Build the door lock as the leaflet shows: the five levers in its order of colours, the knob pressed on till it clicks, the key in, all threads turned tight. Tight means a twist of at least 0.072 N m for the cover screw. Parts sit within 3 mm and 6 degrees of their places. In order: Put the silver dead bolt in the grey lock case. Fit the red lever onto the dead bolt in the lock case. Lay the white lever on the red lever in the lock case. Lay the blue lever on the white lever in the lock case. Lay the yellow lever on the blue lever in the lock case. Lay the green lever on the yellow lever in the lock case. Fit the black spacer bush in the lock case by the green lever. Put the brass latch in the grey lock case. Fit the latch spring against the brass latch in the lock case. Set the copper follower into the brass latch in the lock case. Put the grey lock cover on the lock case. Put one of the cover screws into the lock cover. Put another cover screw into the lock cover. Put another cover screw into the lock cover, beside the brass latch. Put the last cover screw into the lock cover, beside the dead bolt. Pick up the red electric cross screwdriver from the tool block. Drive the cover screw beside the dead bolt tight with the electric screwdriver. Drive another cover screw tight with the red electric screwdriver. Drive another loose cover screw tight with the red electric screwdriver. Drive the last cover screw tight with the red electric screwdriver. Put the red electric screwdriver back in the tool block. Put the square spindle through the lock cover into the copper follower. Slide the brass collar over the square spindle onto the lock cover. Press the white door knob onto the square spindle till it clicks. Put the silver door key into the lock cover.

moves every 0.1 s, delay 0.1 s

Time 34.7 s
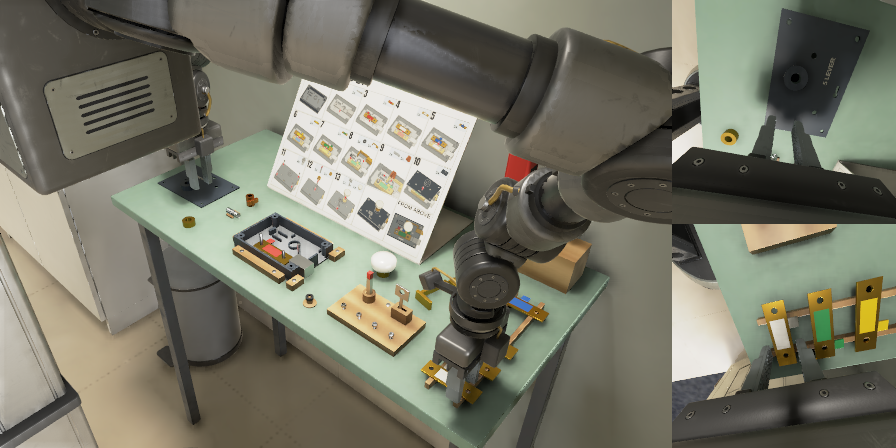C535 R545660382500600500567500574027e560544343 L427655513500600500567500574024e387547540

hold
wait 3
R500497500
R499494500
R498488502
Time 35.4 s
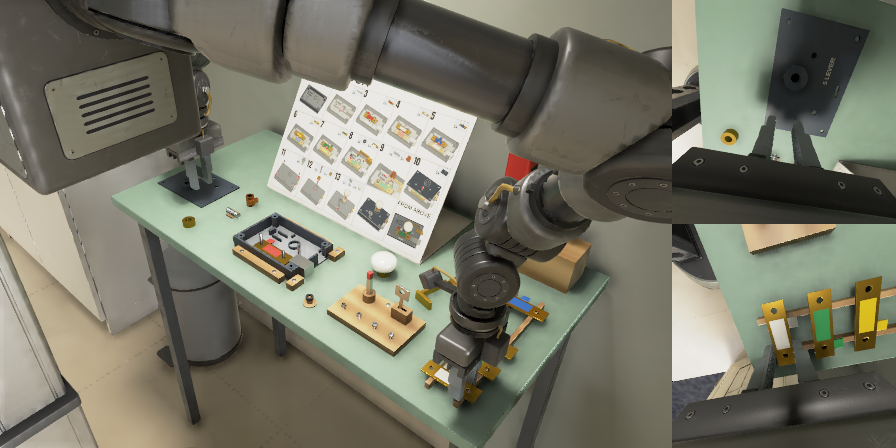C535 R545659382500600500567500574025e560543343 L427655513500600500567500574024e387547540

R494483506
R488480513
R482479520
R474479529
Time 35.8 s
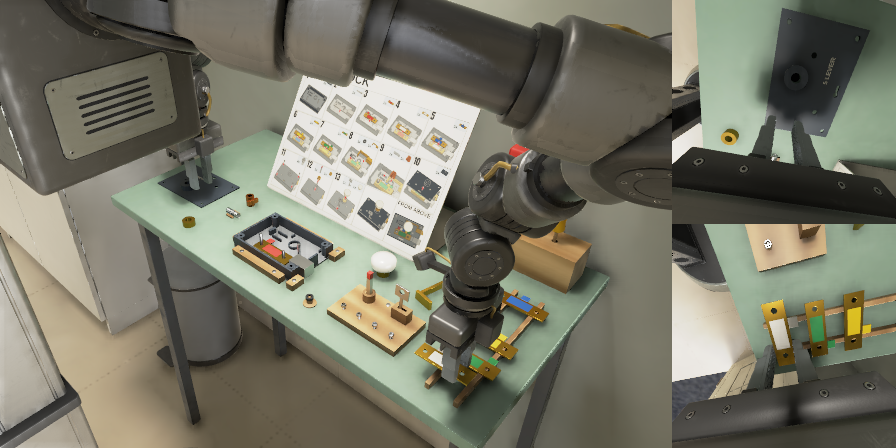C535 R541652385500600500567500574025e560541343 L427655513500600500567500574024e387547540

R467479537
R460480544e505502560
R456480549e501502573
R454484550e494504578
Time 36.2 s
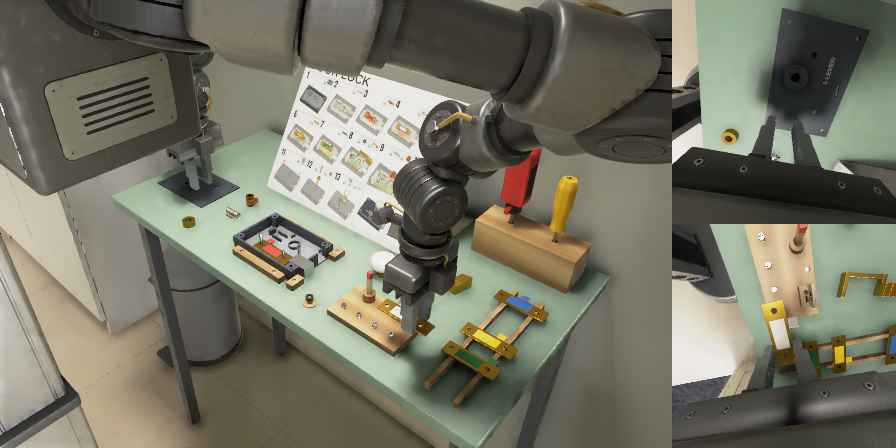C535 R527644401500600500567500574025e563541359 L427655513500600500567500574024e387547540

R454489551e486506580
R454496551
R454503550
R453509550
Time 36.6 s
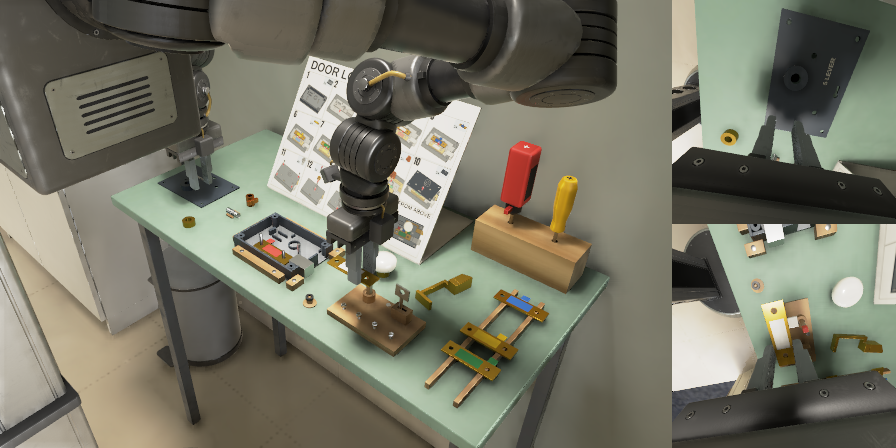C535 R508640422500600500567501575025e557543392 L427655513500600500567500574024e387547540

R453512551
R455513549
R456512548
R461512542501500500500
